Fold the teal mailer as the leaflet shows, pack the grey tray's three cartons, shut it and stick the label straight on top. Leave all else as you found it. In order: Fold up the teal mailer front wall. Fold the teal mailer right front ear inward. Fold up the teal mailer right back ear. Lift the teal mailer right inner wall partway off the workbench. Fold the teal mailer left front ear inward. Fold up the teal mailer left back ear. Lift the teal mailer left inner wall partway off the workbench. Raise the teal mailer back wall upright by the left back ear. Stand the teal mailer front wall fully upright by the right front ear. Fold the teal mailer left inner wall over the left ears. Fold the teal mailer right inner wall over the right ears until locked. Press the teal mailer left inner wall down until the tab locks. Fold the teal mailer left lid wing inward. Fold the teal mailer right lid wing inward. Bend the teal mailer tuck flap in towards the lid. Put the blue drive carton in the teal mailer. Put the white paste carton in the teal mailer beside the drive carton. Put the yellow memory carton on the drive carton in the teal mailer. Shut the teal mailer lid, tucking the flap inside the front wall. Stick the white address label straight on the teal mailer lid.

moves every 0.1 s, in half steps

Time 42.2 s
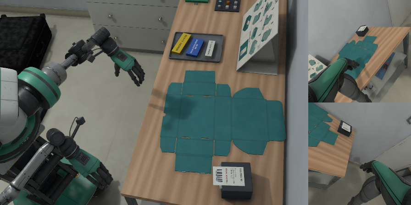C552 R416782388501600500585499448096t515488623i521606624m504606625r487607622l472604602e337755341 L441778498500600500415500552096t515512623i521394624m504394625r487393622l472396602e378787554

hold
R498494501 L498494501
R498480501e493478504 L497480503e503492497
R496462501499500498500e487456507 L497464503499500498500e503480495
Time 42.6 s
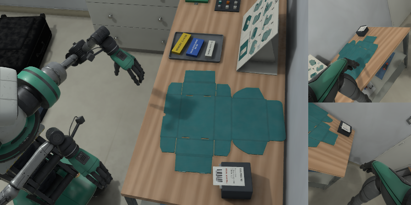C552 R417779388501600500585499448096t515488623i521606624m504606625r487607622l472604602e336754341 L441776498500600499415500552096t515512623i521394624m504394625r487393622l472396602e378786554

R497446503e482438511 L497450503e501464498
R495446503e485442512 L495446503e503456497
R498446501e485442514 L498446501e502452499
R500454500500500500500e485446512 L502452499e496452501
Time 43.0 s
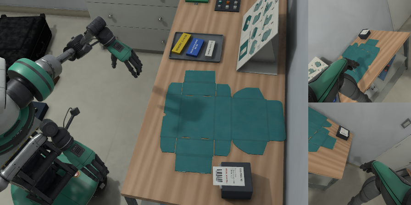C552 R416768388502600499585498448096t515488623i521606624m504606625r487607622l472604602e333741344 L440764498501600499415501552096t515512623i521394624m504394625r487393622l472396602e379777553

R501458498e485446512 L500458500e492452502
R500454500e485444512 L500452500e492450502
R500454500e487444512 L500454500e492452502
R500458500e487446512 L500456500e492452502
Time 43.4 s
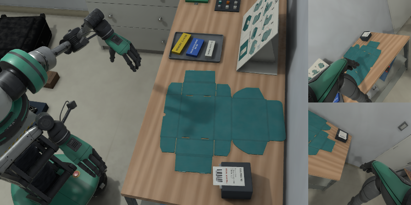C552 R416759388502600499586498448096t515488623i521606624m504606625r487607622l472604602e330730347 L440755498501600499415501552096t515512623i521394624m504394625r487393622l472396602e378767554

R502456499e488446511 L500456500e494452502
R502456499e488448511 L502456499e496452501
R500460500e490452511 L502458499e496456501
R499466498e490456509 L502464501500498500500e498462499
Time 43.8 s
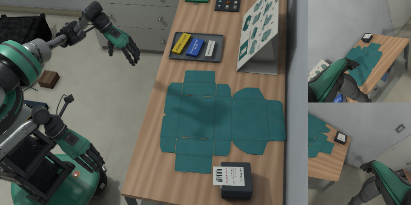C552 R416750388501600499585498448096t515488623i521606624m504606625r487607622l472604602e328719349 L441746498501600500415501552096t515512623i521394624m504394625r487393622l472396602e377757554

R502474499e492460508 L502472499e497472497
R502488499501500502500e495474505 Le498486494
R501498498 L502496499500500500500
hold
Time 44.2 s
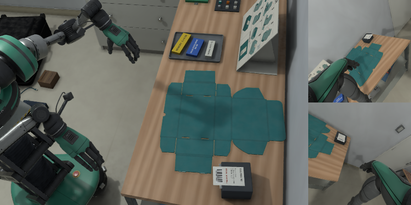C552 R416748388500600500586499448096t515488623i521606624m504606625r487607622l472604602e327713350 L441744498500600500414501552096t515512623i521394624m504394625r487393622l472396602e377753553

hold
hold
hold
B501502501
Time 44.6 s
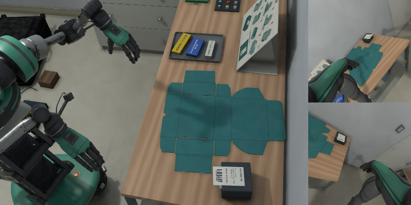C552 R416748388501600500586499448096t515488623i521606624m504606625r487607622l472604602e327714350 L441744498501600500414501552096t515512623i521394624m504394625r487393622l472396602e377753553

L498498501 B505508504
B511517507
B518525511
B523533514
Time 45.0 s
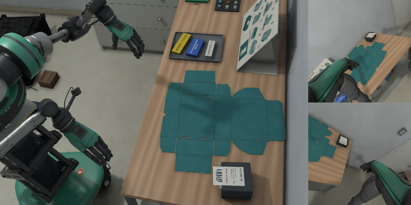C552 R426747394501600500587499450096t515488623i521606624m504606625r487607622l472604602e335714354 L448743505501600500413501550096t515512623i521394624m504394625r487393622l472396602e381753558

B528540517
B531547520
B534552522
B537556524
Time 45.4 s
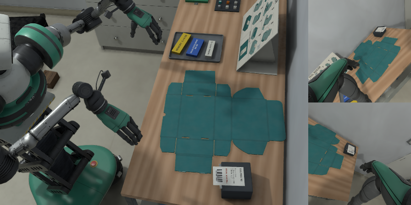C552 R451748412501600500589499455096t515488623i521606624m504606625r487607622l472604602e361714366 L466744524501600500410501545096t515512623i521394624m504394625r487393622l472396602e396753572

R501500504500500500500 B539558525
B540560526
B540560526
B539559525
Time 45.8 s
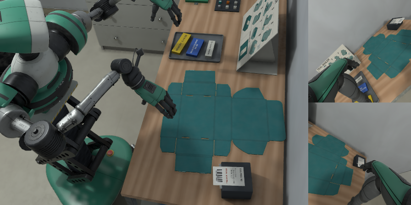C552 R481748437501600500593499462096t515488623i521606624m504606625r487607622l472604602e394714383 L488744549501600500407501538096t515512623i521394624m504394625r487393622l472396602e414753592

B537557524
R498496501 B535553522
B532548521
B529542518
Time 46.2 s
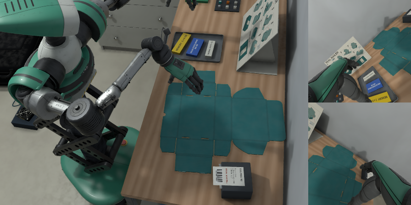C552 R505748460500600500595499468096t515488623i521606624m504606625r487607622l472604602e422714402 L505744573500600500405501532096t515512623i521394624m504394625r487393622l472396602e428753611

B524535515
B519528512
B513520509
B508511505
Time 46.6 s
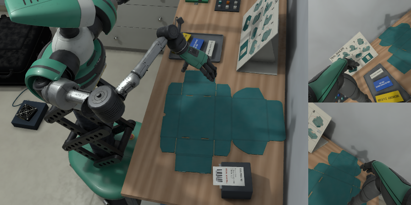C552 R516748472500600500596499471096t515488623i521606624m504606625r487607622l472604602e438714413 L513744584500600500404500529096t515512623i521394624m504394625r487393622l472396602e436753622

hold
hold
hold
hold
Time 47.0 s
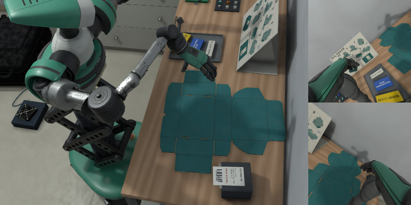C552 R516747472501600500596499471096t515488623i521606624m504606625r487607622l472604602e439714413 L512743584501600500404501529096t515512623i521394624m504394625r487393622l472396602e437753622

hold
hold
Lt500503499i500496498m500499499
Lt499510495i500489494m500492496r500496498l500498499
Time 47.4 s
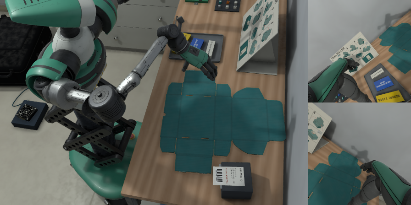C552 R517748473501600500596499471096t515488623i521606624m504606625r487607622l472604602e439714413 L513744585501600500404501529096t515512623i521394624m504394625r487393622l472396602e437753623

Lt499517490i500483489m500488492r500492495l499493495
Lt501519487i500478485m500481487r500483489l499487490
Lt502515488i500485487m500487489r500481486l499486487
Lt500508492m500490492l498486486
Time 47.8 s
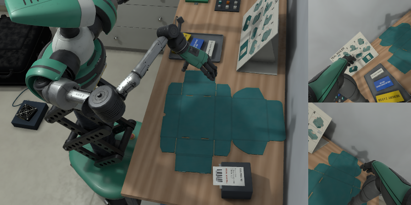C552 R517748472501600500596499471096t515488623i521606624m504606625r487607622l472604602e439714413 L513744585501600500404501529096t516535609i521372609m504375612r487374609l471383592e437753623

Lt500504496m500494495r500493494
Lt497501498r500497497
Lt500500499i500499499
R499502502502500501500 Ll499497496
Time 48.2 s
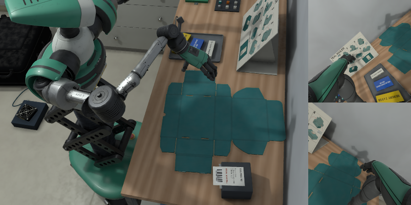C552 R516748472501600500596499471096t515488623i521606624m504606625r487607622l472604602e439714413 L513744585501600500404501529096t514536606i521370607m504370608r487370605l470378587e437753623

R497506511509500502500 Lt501500500
R494514524519502503500e498508494
R488522540531504506500e497516490
R481528555544506511500e500518492
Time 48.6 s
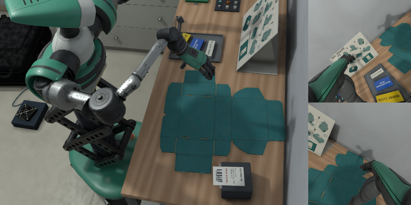C552 R515751479497599517595507470096t515488623i521606624m504606625r487607622l472604602e439715413 L513744585501600500404501529096t515536606i521370607m504370608r487369604l470377586e437753623

R477530568556508516500e499528488
R469526580566512522500e499532488
R464516590577518527500e495538483
R458502594586524537500e493542481
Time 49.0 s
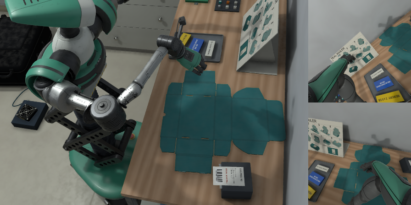C552 R509755495488582556590532471096t515488623i521606624m504606625r487607622l472604602e438722410 L513744585501600500404501529096t515536606i521370607m504370608r487369604l470377586e437753623

R456486592595530547500e490550478
R460466585602536558500e488552478
R467450573608542571500e487556481
R482434550611546584500e482558480
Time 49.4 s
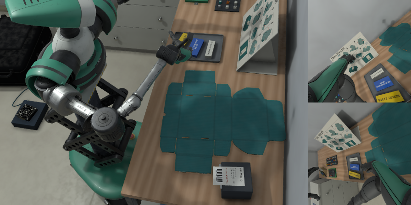C552 R501745516490509599556583498096t515488623i521606624m504606625r487607622l472604602e436732406 L513744585501600500404501529096t515536606i521370607m504370608r487369604l470377586e437753623

R498428525612550597500e478560479
R519434495613552609500e474564478
R537446468614550617500e470564481
R549464450612548613500e471560485
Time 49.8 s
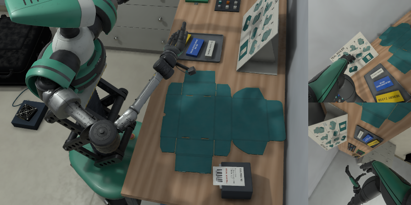C552 R507730513545447572498580560096t515488623i521606624m504606625r487607622l472604602e431744402 L513744585501600500404501529096t515536606i521370607m504370608r487369604l470377586e437753623

R551482441607544606500e473556491
R546502438601542600500e476556496
R540522432598540596500e475552498
R533550427598540596500e475552500
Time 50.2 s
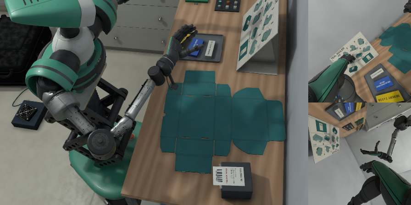C552 R518731500589460521486520597096t515488623i521606624m504606625r487607622l472604602e426754400 L513744585501600500404501529096t515536606i521370607m504370608r487369604l470377586e437753623

R522570426597542592500e473550501
R508592430592542592500e474548503
R491604434587544587500e471542501
R476614440582546584500e471538501
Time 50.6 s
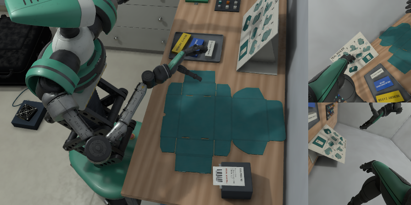C552 R520751484596523485523457587096t515488623i521606624m504606625r487607622l472604602e421763400 L513744585501600500404501529096t515536606i521370607m504370608r487369604l470377585e437753623

R460616449575548580500e474536503
R445614457567548573500e474534503
R435608463557548568500e476530502
R428598469550548563500e476526504
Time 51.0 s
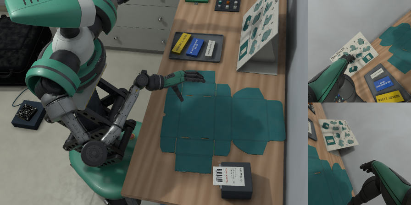C552 R507779474559579484577450539096t515488623i521606624m504606625r487607622l472604602e415770401 L513744585501600500404501529096t515536606i521370607m504370608r487369604l470377586e437753623

R423588475542546559500e478524504
R425574481534542551500e480520503
R428564484526538545500e482518503
R432550487521534540500e486514504
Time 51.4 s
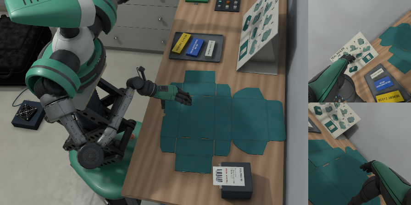C552 R490795470525597494597476504096t515488623i521606624m504606625r487607622l472604602e410774401 L513744585501600500404501529096t515536606i521370607m504370608r487369604l470377586e437753623

R439540489515528533500e488512503
R450530490509522527500e490510503
R463522493505516519500e494506502
R476512496504510514500
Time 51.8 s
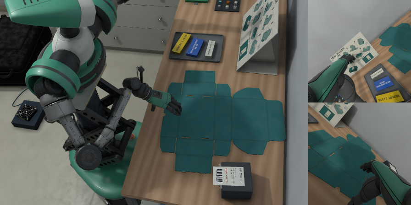C552 R480801468507600499599493488096t515488623i521606624m504606625r487607622l472604602e408776401 L513744585501600500404501529096t515536606i521370607m504370608r487369604l470377585e437753623

R487506499502506508500
hold
R500500500
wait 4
Ri499500500m500495500r500499500
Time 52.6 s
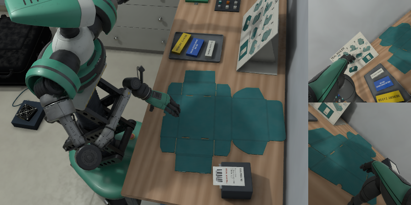C552 R479802468505600499599495486096t515488623i521606624m504606625r487607622l472604602e408777402 L513744585501600500404501529096t515536606i521370607m504370608r487369604l470377586e437753623

Ri497500500m500471496r500482501l500494503
Ri496500500m501446477r501452490l503467506
Ri495500500m502447460r502438461l507440489
Rm502469455r502456449l507443460
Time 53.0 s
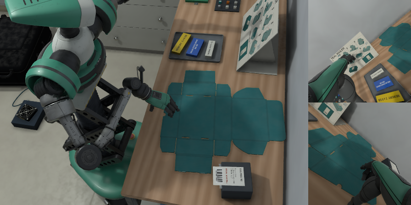C552 R479802468505600499599495486076t515488623i517605624m505554604r488557610l476569607e408777402 L513744585501600500404501529096t515536606i521370607m504370608r487369604l470377586e437753623

Rr502482460l503470455
Rl500496471
Rr500500496l500502489
Rr500500496l501500495
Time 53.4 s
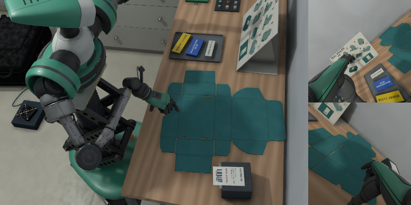C552 R479802468505600499599495486072t515488623i515605624m506544575r490540570l478539562e408777402 L513744585501600500404501529096t515536606i521370607m504370608r487369604l470377586e437753623

Rt500503501i500491502 L502504491500504500500
R500504500t500509502i500486502r500500497 L508522459500516500500
R500508500t500511501i500484497 L513542424500528500500
R499512498t500511500i500488492 L515554409500534500500
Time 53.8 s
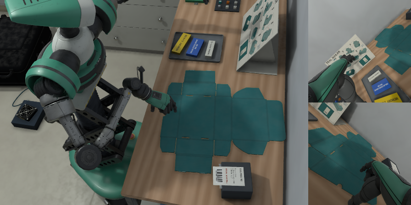C552 R479803468505600499599495486057t515496625i515591625m506544575r490540567l479539559e407777402 L514748577501600500408501539096t515536606i521370607m504370608r487369604l470377585e437752623

R499510498t500509498i500489486 L516554405498536501500
R498510501t500509493i501491486 L516552405498536501500
R498510501t500512485i500497493 L515552407498536501500e521444503
R500510500t500511485i500498496 L514548420498532501500e530486490
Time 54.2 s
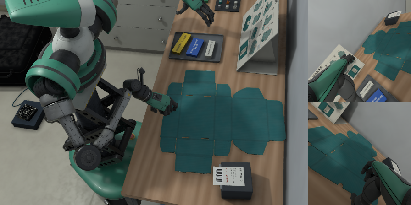C552 R479805468505600499599495486037t516509618i516578609m506544575r490540566l479539559e406778402 L517759557500600501421499561096t515536606i521370607m504370608r487369604l470377585e440743623

R500508500t499504491i500499498 L514544428498528499500e544538470
R500508500t500501498i500500499 L517544423498528499500
R500510500t500504500i501496499m500500498r500501499 L519548416498532501500
R500510500t501502498i500499500m500500499 L520550410498534501500
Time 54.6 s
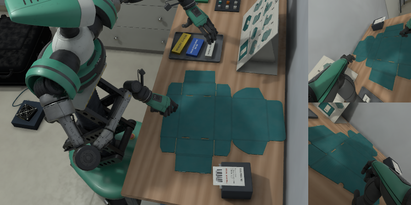C552 R479807468505600499599495486030t515515609i516577608m506544574r490540566l479539559e406778402 L521768541500600500436500577096t515536606i521370607m504370608r487369604l470377585e451753615

R499510498t500503499i500496499r500500499 L517552407498534499500
R499510498t501499498i500502500r500500501 L517552407499536498500
R500510500t500499499m500500501 L517552409499536498500
R500510500 L517552409498534499500
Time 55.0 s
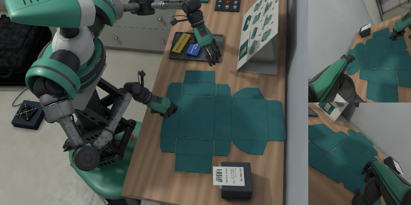C552 R479809468505600499599495486028t516517607i516577607m506544574r490540566l479539559e405778402 L524779521500600500458500591096t515536606i521370607m504370608r487369604l470377585e462763600

R500510500 L517554409498534501500
R498510501 L517554409500534500500
R498510501 L517556409499534498500
R500512500 L515564417498532499500
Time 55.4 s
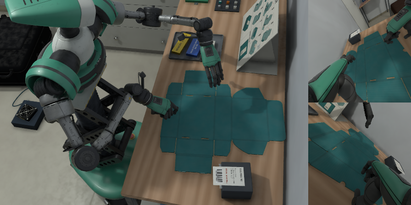C552 R479811468505600499599495486029t516516607i516577607m506544574r490540567l479539559e404779402 L527789504499600501479499598096t515536606i521370607m504370608r487369604l470377585e469768583

R500510500 L513576430498526499500
R500510500 L508588452498518499500
R500510500 L504600476
R500508500 L501584496500502500500
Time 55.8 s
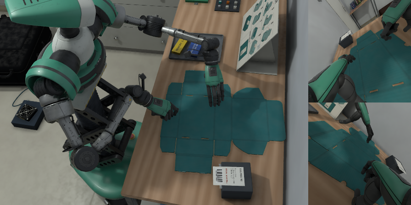C552 R479814468505600499599495486029t516516607i516577607m506544574r490540567l479539559e403779402 L529808491500600500496500600096t515536606i521370607m504370608r487369604l470377585e470772571

L499544502
L501508502
hold
hold
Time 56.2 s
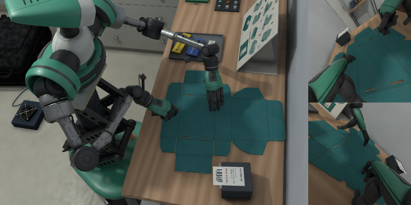C552 R479814468505600499599495486029t516516607i516577607m506544574r490540567l479539559e403780402 L529814491500600500496500600096t515536606i521370607m504370608r487369604l470377585e469774571

hold
R499506498 L499522496
R497514497 L500544492
R497520497 L499552490
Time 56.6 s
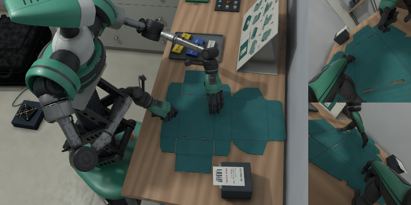C552 R478816468505600499599495486029t516516607i516577607m506544574r490540567l479539559e403780402 L529820490499600500496500600096t515536606i521370607m504370608r487369604l470377585e468775570

R499518496 L500542492
R499518496 L499532498
R498516499 L498524499500502500500
R489510505500506500500 L491522496502508499500
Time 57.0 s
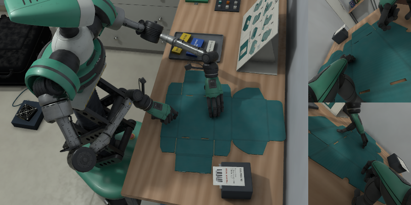C552 R478819467505600499599495486029t516516607i516577607m506544574r490540567l479539559e401780402 L529824489500600499497501600096t515537605i521370607m503368606r487369604l470377585e467777568

R482504511500512500500 L484520494502512501500m500501502
R477502516500514500500 L479520491502516501500m502502503
R475500515500514500500 L476520488501516504500t500499502m503504504
R473500515500514500500e504512514 L474518486501518504500t501498503i501501501
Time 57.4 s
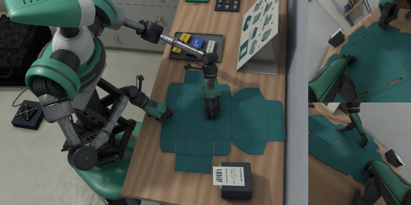C552 R473820471505600499597494476029t516516607i516577607m506544574r490540567l479539559e400783405 L527824488501600499506501600096t513538605i520369606m501366606r487369604l470377585e468777567

R474500513500514500500 L473518484502516501500m504506505
R487500505500510500500 L480518487502512501500m505507505
R496500501 Lt503498503m505508505
L491520496m506508505
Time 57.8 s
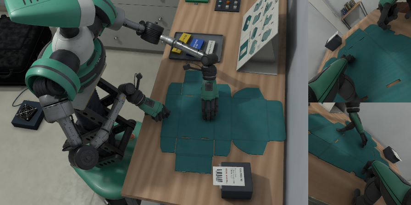C552 R470820472506600498595494470029t516516607i516577607m506544574r490540567l479539559e401785406 L525824486501600499512501599096t514537605i521370607m502367606r487369604l469376585e468777566

Lt503497503i502501500m506509505
Lm506509506
Lt503497504
Lt504497504m505510506
R501500498 L491520498503502503500t504496504i499500500
Li499499500m504510506
Lt504496504
Lm503510506
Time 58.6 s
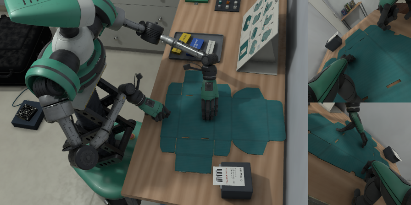C552 R470820472506600498595494471029t516516607i516577607m506544574r490540567l479539559e401785406 L525823486501600498512502599096t515537605i521370607m506369608r487369604l469376585e468777566

Lm502510506
R516490490501498502500 L491520498m502510506
R540474473501494504500 L491516498
R565470456502492506500 L491514498m501510505
